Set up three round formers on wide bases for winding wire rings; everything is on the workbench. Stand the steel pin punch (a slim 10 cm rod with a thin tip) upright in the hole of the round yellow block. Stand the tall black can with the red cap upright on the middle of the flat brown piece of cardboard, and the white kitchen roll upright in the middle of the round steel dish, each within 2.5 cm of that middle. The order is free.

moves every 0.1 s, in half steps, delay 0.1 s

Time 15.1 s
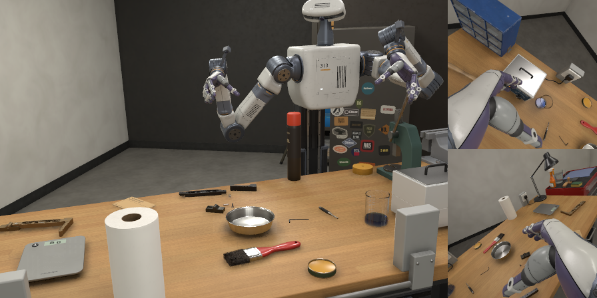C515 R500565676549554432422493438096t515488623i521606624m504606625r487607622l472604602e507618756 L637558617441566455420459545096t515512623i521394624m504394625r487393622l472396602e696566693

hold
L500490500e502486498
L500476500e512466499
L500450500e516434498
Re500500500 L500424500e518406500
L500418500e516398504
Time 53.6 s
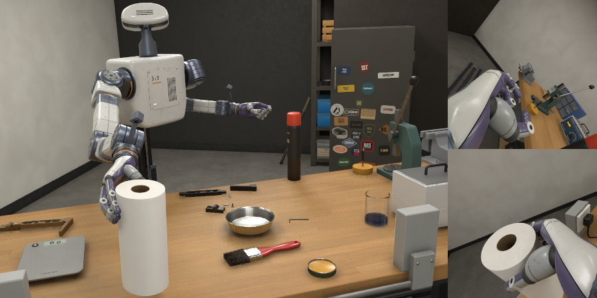C515 R451590482562553442431500427094t513494625i521605624m503601625r488602622l473595607e403592599 L546599759554509416416500446014t518474607i517432608m507457574r490460566l478461559e426591822

R571492600500480498500t502513503m501490501r500499500
R569492602500480500500e493544529
R571490602500480500500e497536526
R569490602500480500500e501532524
R571492600500480500500e509530525
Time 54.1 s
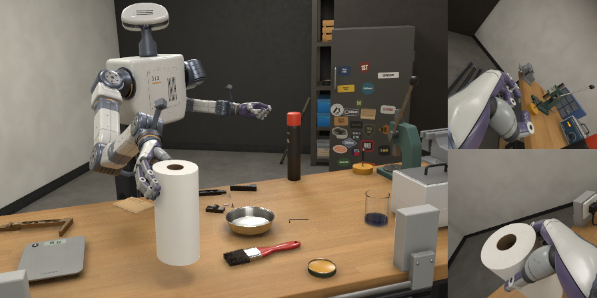C515 R466588503569553451442500419093t514495625i521604624m504600626r488601622l473596607e402604606 L546599759554509416416500446014t518474607i517432608m507457574r490460566l478461559e426591822

R571492600500480500500e513526524
R569492600500482500500e517524524
R569490600500482500500e520520522
R569490600502480500500
R569490600502480500500
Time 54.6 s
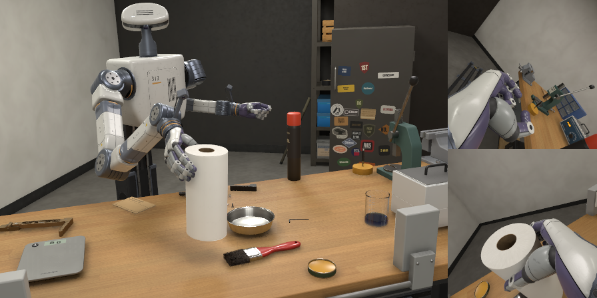C515 R484586531576553463456499410092t514495625i521604624m504600626r488601622l472596607e405610612 L546599759554509416416500446014t518474607i517432608m507457574r490460566l478461559e426591822

R569490600500480500500
R569490600500482500500e530512521
R569490600500482498500e532508520
R570490598500482498500
R568492596500480500500
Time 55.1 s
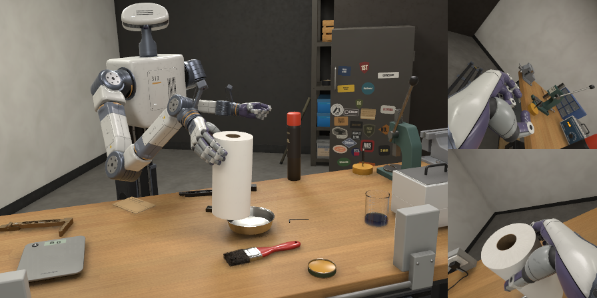C515 R501583556581553475471500404092t514495625i521604624m504600626r488601622l472596607e412613617 L546599759554509416416500446014t518474607i517432608m507457574r490460566l478461559e426591822

R555506581500484500500
R536528554500490500500
R519546528500494500500
R505546509e480518514
R500536502e481512508
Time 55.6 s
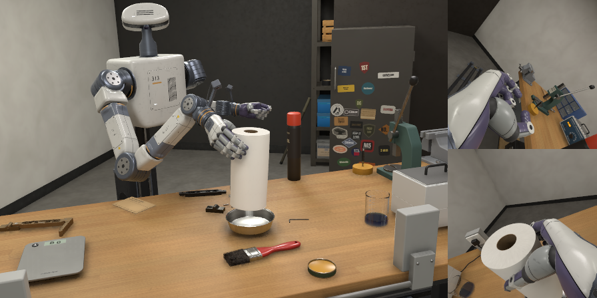C515 R513587573583553484481500402092t514495625i521604624m504600626r488601622l472596607e418617624 L546600759554509416416500446014t518474607i517432608m507457574r490460566l478461559e426591822

R498518500e490506503
Re498502500
hold
Rt501512502i499495502r500499500l500502499
hold
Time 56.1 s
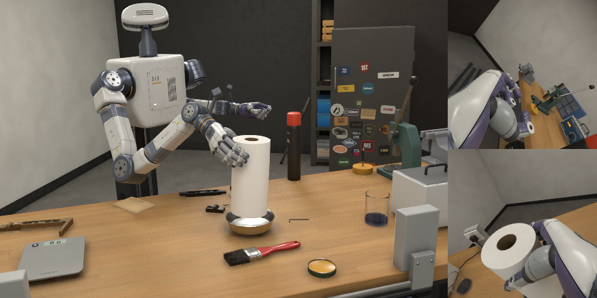C515 R513592573583553485482500402092t514495625i521604624m504600626r488601622l472596606e415619625 L546600759554509416416500446014t518474607i517432608m507457574r490460566l478461559e426591822

hold
R496504502498500498500
R490512503497500494500
R486528502497500492500
R486538500497500492500
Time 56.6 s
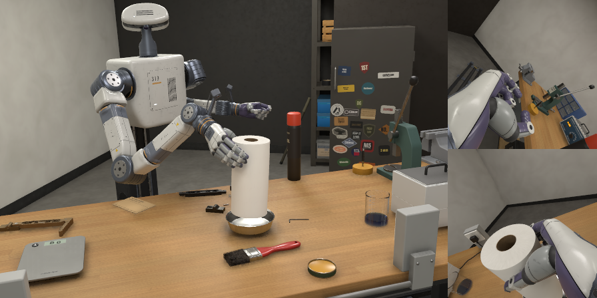C515 R513593573584552484482499402093t514494625i520605624m504599626r488601622l473597606e414620626 L546600759554509416416500446014t518474607i517432608m507457574r490460566l478461559e426591822

R492538501
R496530502498500498500
R500516502
hold
R500500500
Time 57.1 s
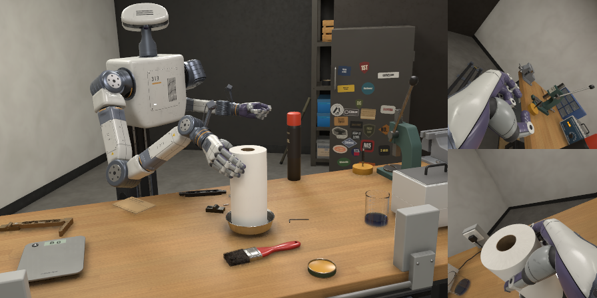C515 R511600573586548483482498402093t514494625i520605624m504599626r488601622l473597606e408624630 L546599759554509416416500446014t518474607i517432608m507457574r490460566l478461559e426591822

hold
hold
R500502500
R500504500
R500508502
R500510502
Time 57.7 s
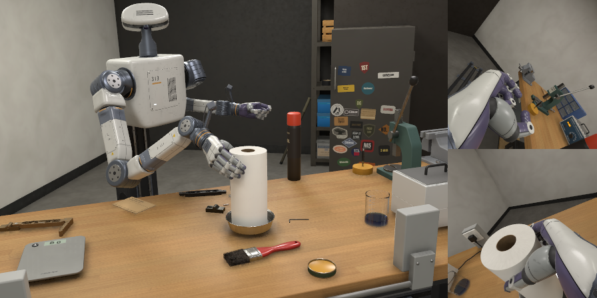C515 R511601573586548483482498402093t514494625i520605624m504599626r488601622l473597606e408624630 L546599759554509416416500446014t518474607i517432608m507457574r490460566l478461559e426591822

R500510500
R500510500
R500510500i500495501m500494500r500499500
R500500500
hold
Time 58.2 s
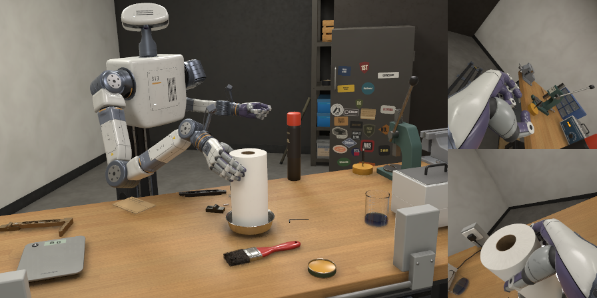C515 R511603574586548483482498402092t515494625i520604625m504599626r488600622l473597606e407625631 L546599759554509416416500446014t518474607i517432608m507457574r490460566l478461559e426591822

R500498498t500515502i500494502m500489500r500499500l500498501
hold
hold
hold
Rt500513502i500495501m500492500r500499500l500501500
Rt500506501i500498501m500497500
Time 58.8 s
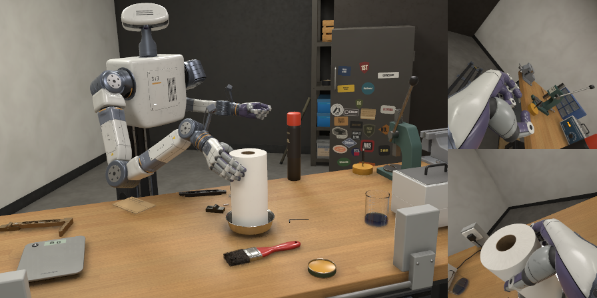C515 R511603573586548483482498402091t515495625i520603625m504598626r488599622l473595607e408625631 L546599759554509416416500446014t518474607i517432608m507457574r490460566l478461559e426591822

Rt500499500i500501500m500501500r500501500
Rt500498499i500503499m500503500r500504500l500503499
Rt501497499i500503499m500505500r500506500l500505498
Rt501490495i500511493m500515495r500514495l500514492
Rt501479489i501524482m500524486r500521489l498522484
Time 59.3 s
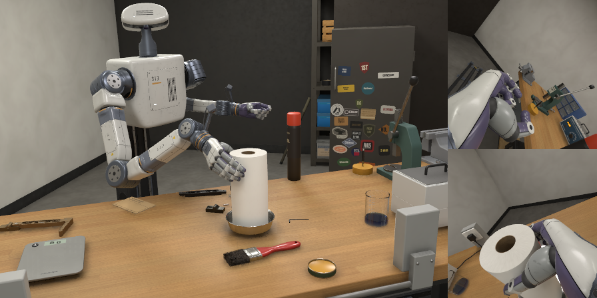C515 R511603573586548483482498402096t514490623i520608623m504603626r488604622l473599605e408625631 L546599759554509416416500446014t518474607i517432608m507457574r490460566l478461559e426591822

Rt500478487i501518486
Rt497487491i500508493
Rt500496496r500506495
Rt501497496i500502498m500505496r500507494l498508491
R492494503t502497496i500503498m500505496r500507494
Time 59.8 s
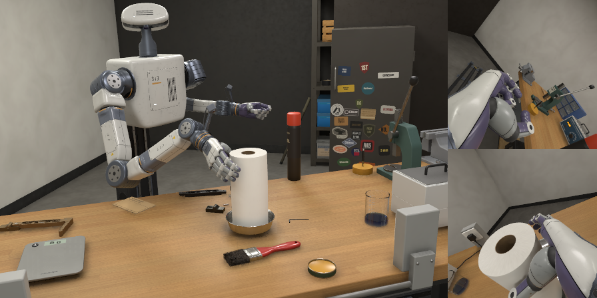C515 R511603573586548483482498402096t514467610i521627609m504626612r488625609l471618592e408625631 L546599759554509416416500446014t518474607i517432608m507457574r490460566l478461559e426591822

R479488506
R463480508
R449474508
R443466510
R442462512
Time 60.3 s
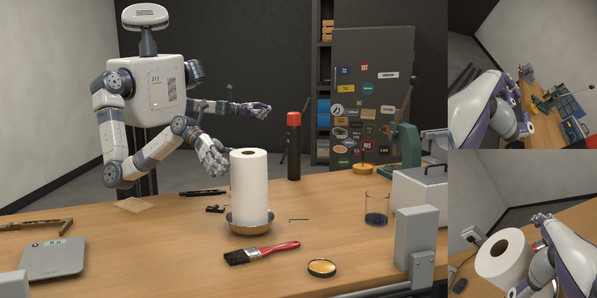C515 R503598575586548483482498402096t515464606i521630607m504631608r488631604l470624585e404625631 L546599759554509416416500446014t518474607i517432608m507457574r490460566l478461559e426591822

R438454513e462494484
R430444514e460490477
R426436514e462486476
R426436514e470486477
R442446512e478486479
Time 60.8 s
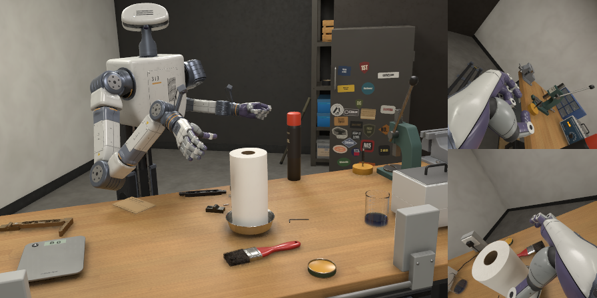C515 R487586578586548483482498402096t515464606i521630607m504631608r488631604l470624585e395624627 L546599759554509416416500446014t518474607i517432608m507457574r490460566l478461559e426591822

R461464508e486490484
R481482504e493494491
hold
hold
R500500498
Lt500501502i500498503m499500502
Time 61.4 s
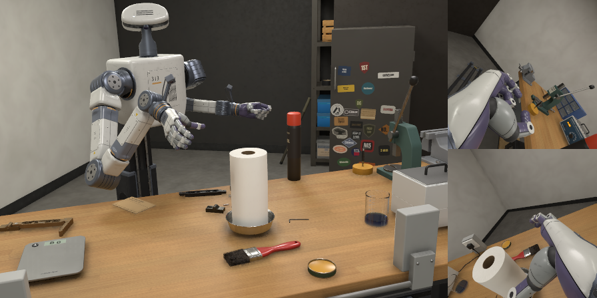C515 R480579580586548483482498402096t515464606i521630607m504631608r488631604l470624585e391622624 L546599759554509416416500446014t518474607i517432608m507457574r490460566l478461559e426591822

Lt500509511i499488513m499497517r500503508l500500502
R500500500 Lt499523517i500473516m498478540r499495533l502503519
Lt499532513i502471511m498455544r497461553l498483543
Lt500526505i505478502m499447530r499441544l493447542
Lt498514499i504491499m500461510r498442518l490438520
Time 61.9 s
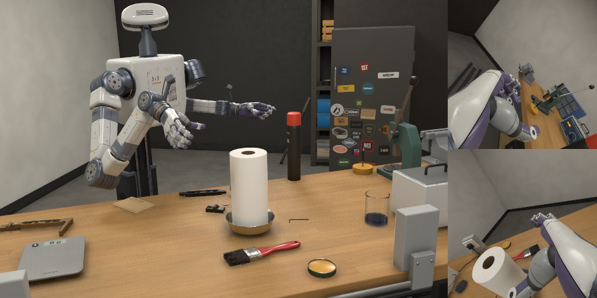C515 R480579580586548483482498402096t515464606i521630607m504631608r488631604l470624585e391622624 L546599759554509416416500446075t517503625i518400626m504424621r490439615l478454596e426591822

Lt498506498i502497499m500479500r498473501l496460500
Lm500491499r499487498l500484495
hold
Ll500495497
L500500496
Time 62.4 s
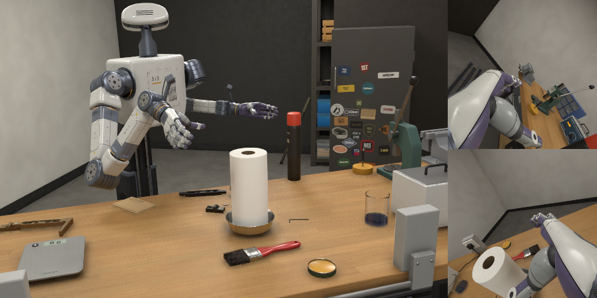C515 R480579580586548483482498402096t515464606i521630607m504631608r488631604l470624585e391622624 L546599759554509416416500446096t515512623i520397625m504394625r487394622l472399604e426591822

L504498486498504498500
L505492470496510498500l501500500e529504513
L509488455494516495500e548504523
L509484437492522495500e567504532
L507482422491528493500e581508531
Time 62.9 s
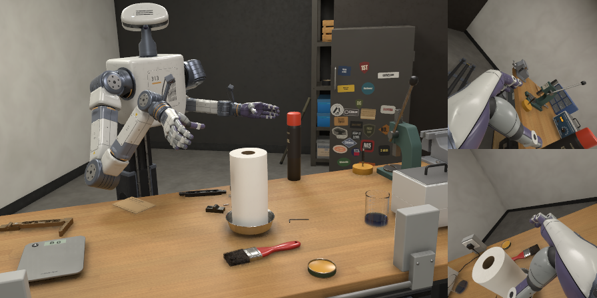C515 R480579579586548483482498402096t515464606i521630607m504631608r488631604l470624585e391622624 L547598754549507413413501451096t515512623i520397625m504393625r487393622l472396602e431592824

L500476407491534491500l499499500e597504533
L493474399491540491500e609500530
L486474394493542491500e618496527
L477476395493544493500e622490522
L467476398495546493500e623482516
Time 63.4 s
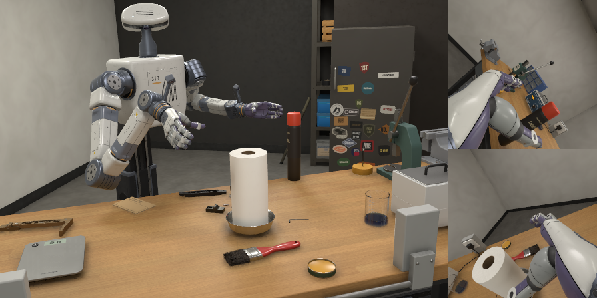C515 R480579580586548483482498402096t515464606i521630607m504631608r488631604l470624585e391622624 L545592728519497402402505481096t515512623i520397625m504393625r487393622l472396602e455593831

L458480405497548494500e618478507
L453484414501546494500
L452490428503542494500e603468497
L454494441502538496500e593464496
L459498455504532496500e577464492
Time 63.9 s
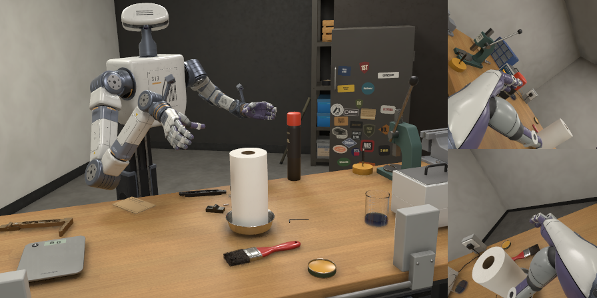C515 R480579580586548483482498402096t515464606i521630607m504631608r488631604l470624585e391622624 L533588707481496402402510518096t515512623i520397625m504393625r487393622l472396603e483588833

L466502466504526498500e559472492
L476502477504518498500
L487502489
L494500495502504500500
L498500500
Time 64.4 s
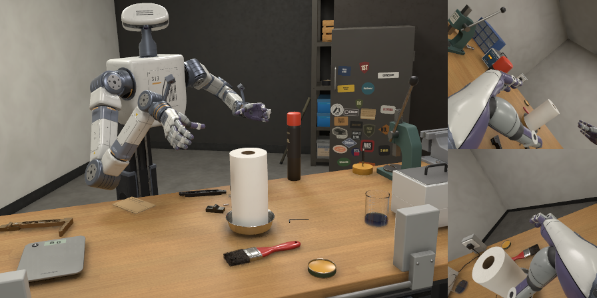C515 R480579580586548483482498402096t515464606i521630607m504631608r488631604l470624585e391622624 L526588701466499406407510534096t515512623i520397625m504393625r487393622l472396603e496582831

hold
hold
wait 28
R485500494 L509500507504496500500t500496501i500502500m500503500r500502500l500502501
R466498484500502502500 L521500514510494499500t500491502i501504501m500505500r500505500l500504502
R433498470502502504500 L539500528520488498500m500505500l500504502
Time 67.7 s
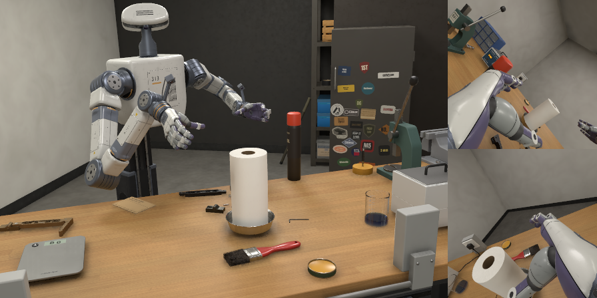C515 R479579579586548483482498402096t515464606i521630607m504631608r488631604l470624585e391622624 L526588701466499406406510534096t515512623i520398625m504394625r487394622l472397603e496582832

R408496460501502506500 L552500538530484499500m500505500r500504500l500502501
R391498452503500506500e408484498 L564502543536478500500m500505500r500504500
R387496451503502506500e407480502 L564502541536478500500i500496498m500503500
R389498451503502506500 L563502527536478500500t500499500i500492498m500501500
R389498449501502508500 L563504511536478500500t500497500i500493498
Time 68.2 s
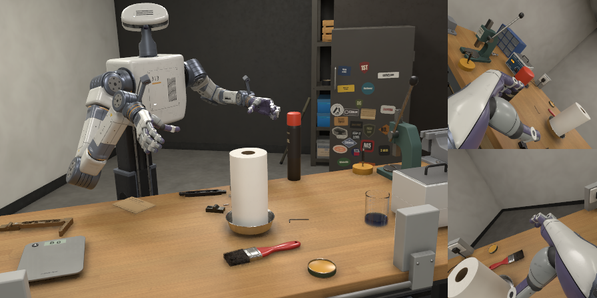C515 R457579570584552483481499402096t515464606i521630607m504631608r488631604l470624585e373619623 L539589710479522405403503522085t515504625i521405627m504402625r487401622l472404606e484590832

R391500450501502508500 L559504490536478500500t500501500i500498499e564526465
R389498447501502508500 L555504474538478500500t500501500i500503500
R389498449503502508500 L549502453538478500500i500503500
R391498450503502508500 L545502441536478500500e650434450
R408498458501502506500 L538502444530482497500e638410457
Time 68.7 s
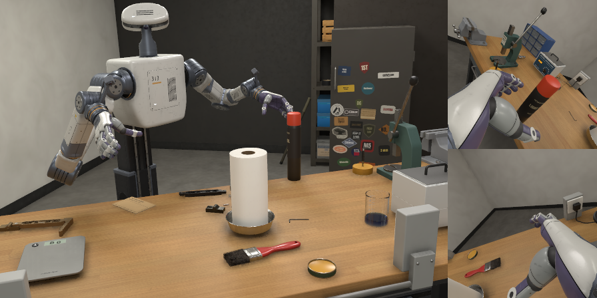C515 R430578558580558483480499402096t515464606i521630607m504631608r488631604l470624585e358615627 L553591707495550414400498505086t515503625i521402626m504402625r487402622l472404606e501594823

R429498466502502504500 L531502457524486499500e603426457
R440498475502502504500 L524502466520488500500e572476448
R440498475502502504500 L522502468518488500500e553520435
R425498468501502506500 L518502468516490500500e540544430
R412498458501502506500 L515500470514494500500e530546433
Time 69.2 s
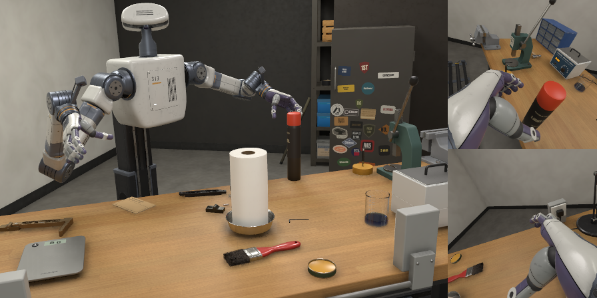C515 R412578549577561483479500402096t515464606i521630607m504631608r488631604l470624585e352613628 L562592697506567426400499492086t515503625i521402626m504402625r487402622l472404606e525583811

R420500463 L506500479e517530456
R442500476500502504500 Le506514479
R471500491
hold
R500500500 L502500500
